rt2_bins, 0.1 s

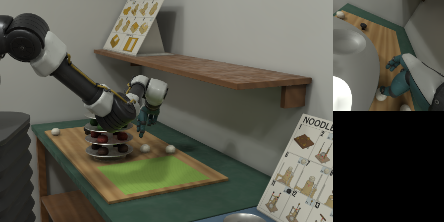R 544 -460 87, 3 20 -98, 100 6 5, 52, tips 15 13 125, 23 80 125, 6 80 125, -10 40 66, -22 39 60. Base. Camera -1116 -495 540, 98 -4 -22, -4 -100 1

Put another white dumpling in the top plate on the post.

0 120 123 126 130 132 130 117 128 128 128 128 128 128 128 128 128 128 128 128 128 128 128 128 128 128
